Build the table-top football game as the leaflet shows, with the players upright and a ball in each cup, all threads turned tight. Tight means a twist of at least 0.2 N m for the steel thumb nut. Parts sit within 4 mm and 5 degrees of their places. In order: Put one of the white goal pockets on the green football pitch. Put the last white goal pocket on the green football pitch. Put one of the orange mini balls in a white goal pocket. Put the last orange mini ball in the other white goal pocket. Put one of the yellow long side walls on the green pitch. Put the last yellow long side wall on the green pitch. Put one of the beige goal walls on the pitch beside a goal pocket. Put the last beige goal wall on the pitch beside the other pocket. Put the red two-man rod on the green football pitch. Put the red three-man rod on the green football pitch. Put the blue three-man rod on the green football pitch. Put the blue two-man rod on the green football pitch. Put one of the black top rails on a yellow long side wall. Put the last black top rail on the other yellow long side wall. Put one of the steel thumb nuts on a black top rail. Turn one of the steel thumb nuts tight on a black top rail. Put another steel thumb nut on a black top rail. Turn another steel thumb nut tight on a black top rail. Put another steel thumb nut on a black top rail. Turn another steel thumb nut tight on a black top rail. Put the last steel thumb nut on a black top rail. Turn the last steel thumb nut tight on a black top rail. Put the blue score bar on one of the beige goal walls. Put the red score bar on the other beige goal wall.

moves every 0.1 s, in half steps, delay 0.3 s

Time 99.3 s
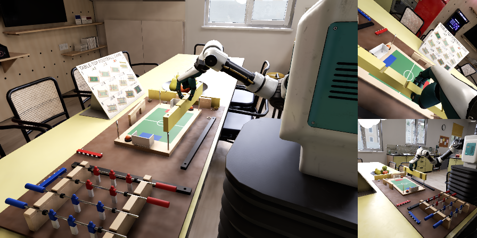C527 R506589483503600501407502537015t515531624i524561626m506561625r490542556l478542551e595572447

hold
R499498497
R499502497
R501504498
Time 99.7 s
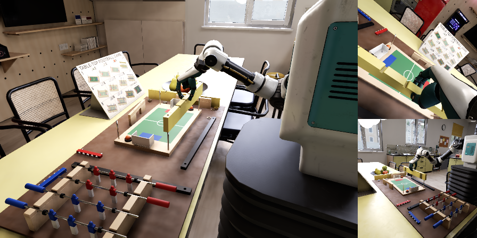C527 R506589483503600501407502537015t515531624i524561626m506561625r490542556l478542551e595572447

R501504498
R501504498
R499504497
hold
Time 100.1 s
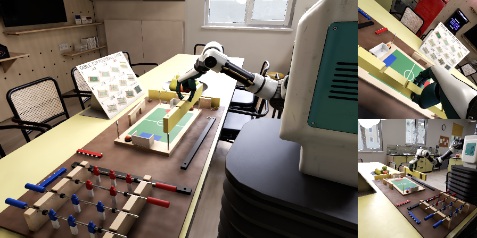C527 R506590484503600501407502537015t515531624i524561626m506561625r490542556l478542551e595573447

hold
hold
R500510496
R500526496
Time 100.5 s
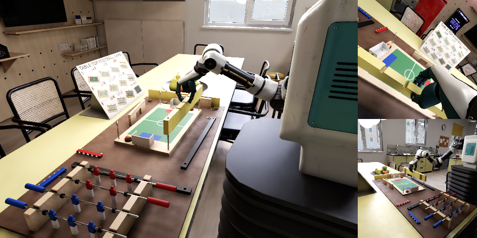C527 R506592484503600501407502537015t515531624i524561626m506561625r490542556l478542551e595574446

R500538496
R501540498
R501542498
R499540497
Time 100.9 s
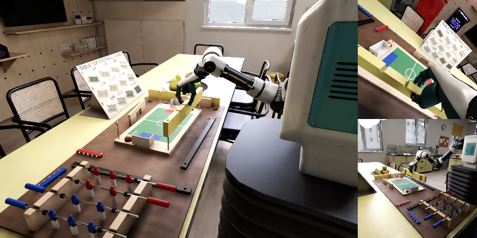C527 R506596483503600501407502537015t515531624i524561626m506561625r490542556l478542551e595575444

R499538497
R499536497
R501528498
R501518498
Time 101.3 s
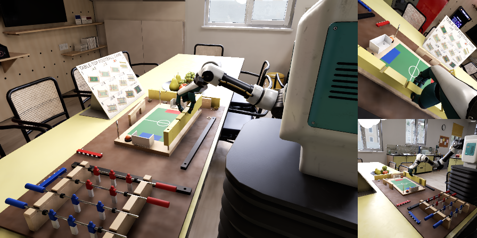C527 R505605484503600501407502537015t515531624i524561626m506561625r490542556l478542551e595579440

R501506498
R500498496
hold
hold
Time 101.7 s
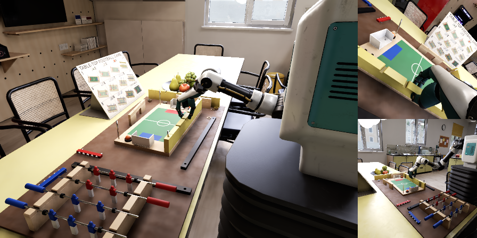C527 R506611484503600501407502537015t515531624i524561626m506561625r490542556l478542551e594581436

hold
R499498497t501508498i499495499m500496499
Rt500499500i500499500m500499500
Rt500498500i500502500m500502500
R501498498t500496500i500504500m500504500
Rt500491500i500512500m500511500r500499502l500499501
Ri500510499r500499506l501497503
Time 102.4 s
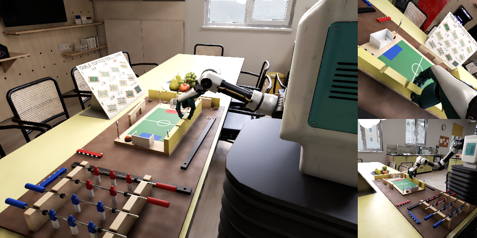C527 R505611483503600501407502537016t515530624i524561626m506562625r490542556l478542551e594582436

Rt500496500i500506499m500506500r500500505l500499504
Rt500499500r500499503l500499503
Rr500500502l500501504
Rr500500502l501499504
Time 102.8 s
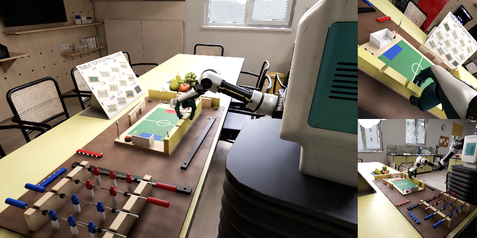C527 R506612483503600501407502537034t515522624i524571626m506571626r490541558l478540552e594582436

R499490497r500500502l501499504
R499476497r500500502
R501464498r500500502
R501460498r500500502
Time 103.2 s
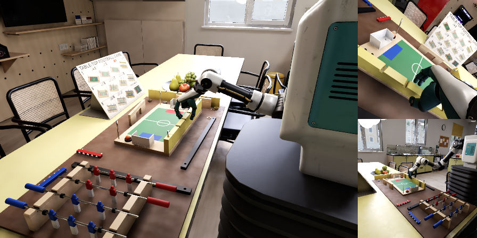C527 R506612483503600501407502537036t515521624i524573625m506573626r490541563l478540557e594582436

R501468498
hold
hold
hold
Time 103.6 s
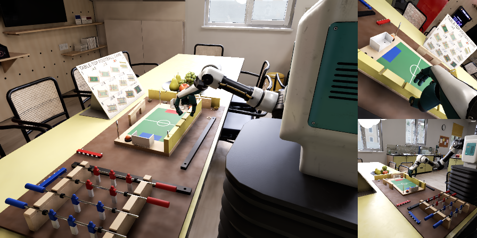C527 R506607483503600501407502537036t515521624i524573625m506573626r490541565l479539559e595580439

hold
hold
R498498499
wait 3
R508482502500494500500
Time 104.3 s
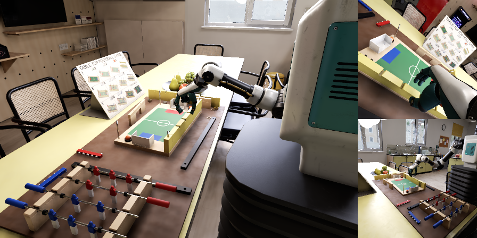C527 R506605484503600501407502537036t515521624i524573625m506573626r490541566l479539560e595579439

R517464510500484500500
R528444520502474501500
R531434522499470502500
R529438518499472502500
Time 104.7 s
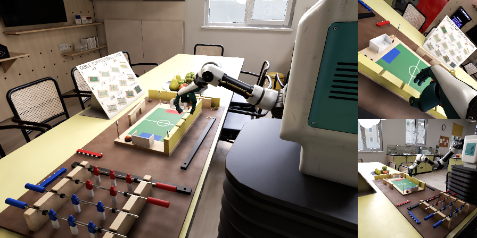C527 R505605484503600501407502537036t515521624i524573625m506573626r490541566l479539560e595578441

R521452512497478501500
R509474505
R502488501500496500500
R498496499
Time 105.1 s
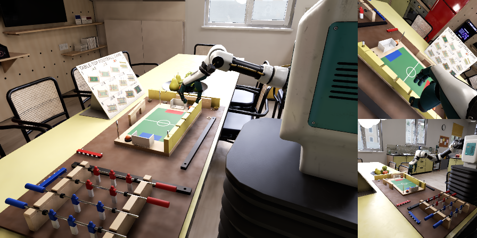C527 R512593488502600501402502518036t515521624i524573625m506573626r490541566l479539560e608558455

hold
hold
hold
B501500501
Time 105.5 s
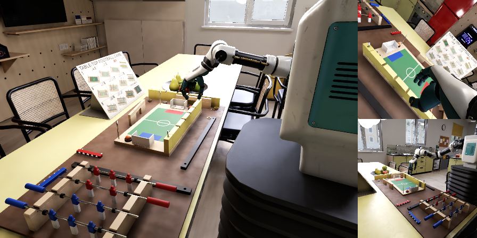C527 R513590489502600501401502512036t515521624i524573625m506573626r490541566l479539560e610552458

B507503508
B517508519
B526513528
B527513529
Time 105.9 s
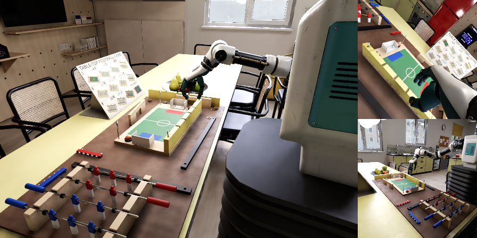C527 R513590489502600501401502512036t515521624i524573625m506573626r490541566l479539560e610552458

B520510521
B510503513
B506497516
B508492528
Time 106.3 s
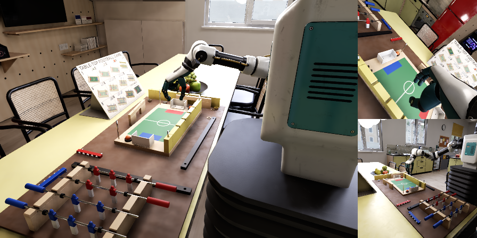C527 R490590485502600501400502505036t515521624i524573625m506573626r490541566l479539560e592553461

B511491534
B510493526
B506494511
B506489501
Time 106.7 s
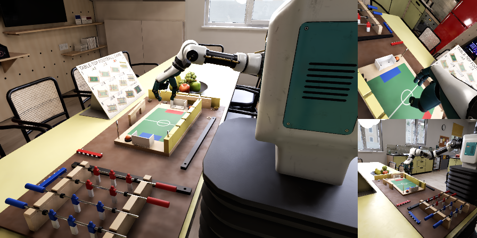C527 R484589483501600501400501500036t515521624i524573625m506573626r490541566l479539560e583550466

B507482498
B507481499
B504488500
B504489500
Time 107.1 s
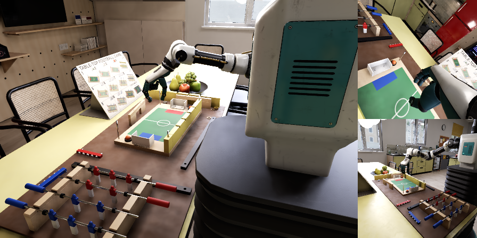C527 R473590484502600501400502495036t515521624i524573625m506573626r490541566l479539560e575552471

B507484500
B508480500
B505487500
hold
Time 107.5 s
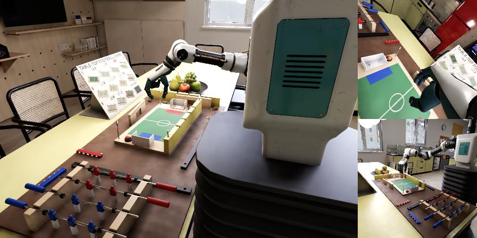C527 R474590492502600501400502496036t515521624i524573625m506573626r490541566l479539560e575552477

hold
hold
hold
hold
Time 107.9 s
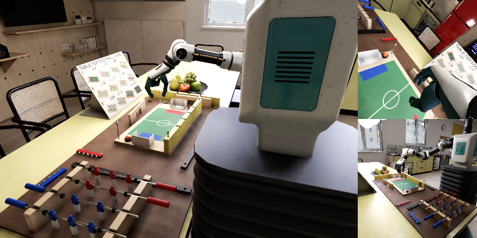C527 R474590499502600501400502496036t515521624i524573625m506573626r490541566l479539560e575552483

hold
hold
hold
hold
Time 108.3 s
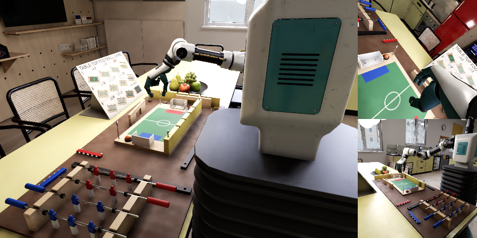C527 R474589496502600501400502496036t515521624i524573625m506573626r490541566l479539560e575552483

hold
B500498501
B499495502
B497490504
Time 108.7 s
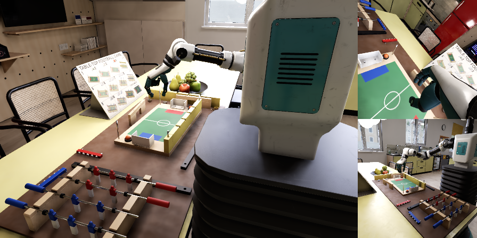C527 R474590497502600501400502496036t515521624i524573625m506573626r490541566l479539560e575552483

R502498501 B496485505
B495480507
B495477509
B494473511
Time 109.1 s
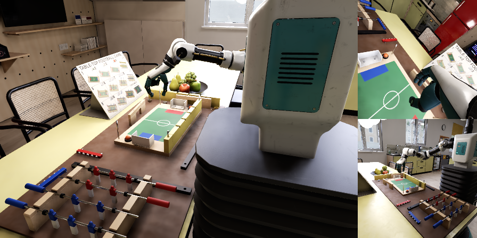C527 R474590499502600501400502495036t515521624i524573625m506573626r490541566l479539560e575552485

B493469512
B492465513
B491462515
B491460516
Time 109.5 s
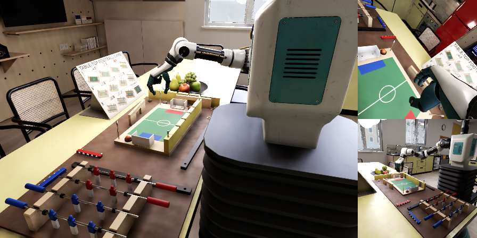C527 R476590505502600501400502493036t515521624i524573625m506573626r490541566l479539560e577551494

B490457516
B490455517
B490454518
B490454518
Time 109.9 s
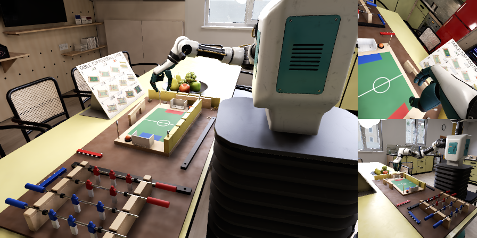C527 R478590517502600501401502488036t515521624i524573625m506573626r490541566l479539560e580552508

B489453518
B489453518
B490453518
B490454517
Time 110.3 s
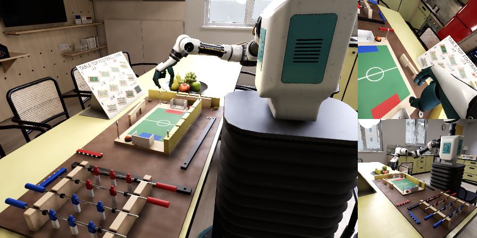C527 R480590528501600501401502483036t515521624i524573625m506573626r490541566l479539560e582552527

B490456517
B490458517
B491461515
B492463514
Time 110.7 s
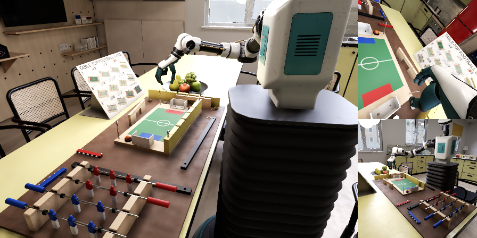C527 R482590543501600501403502478036t515521624i524573625m506573626r490541566l479539560e584552545

B493466513
B493469512
B493473510
B495478509
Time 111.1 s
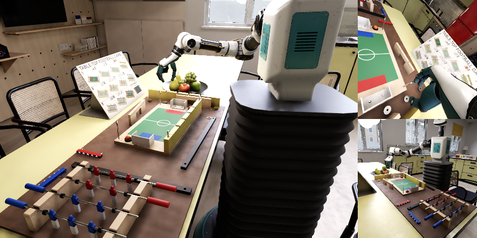C527 R483590553501600501403502474036t515521624i524573625m506573626r490541566l479539560e584552561

B496482507
B497487505
B498491503
B499495502
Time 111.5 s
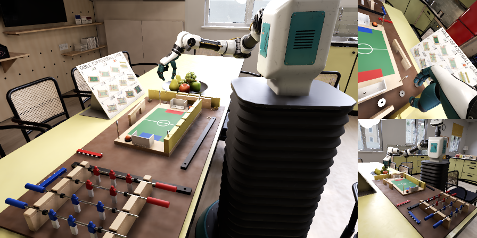C527 R483590562501600501404502471036t515521624i524573625m506573626r490541566l479539560e584552573

B497496505
B492493515
B485486529
B479479541
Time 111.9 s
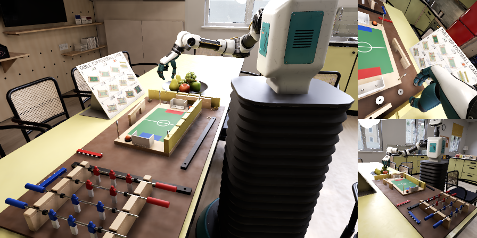C527 R483590564501600502405502470036t515521624i524573625m506573626r490541566l479539560e584552577

B475474548
B474472551
B474472551
B477476546
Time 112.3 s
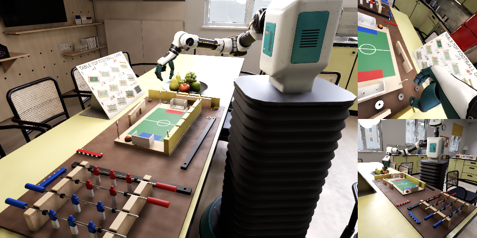C527 R480590560501600502408502461036t515521624i524573625m506573626r490541566l479539560e581551581

B482481536
B489488524
B495494511
hold
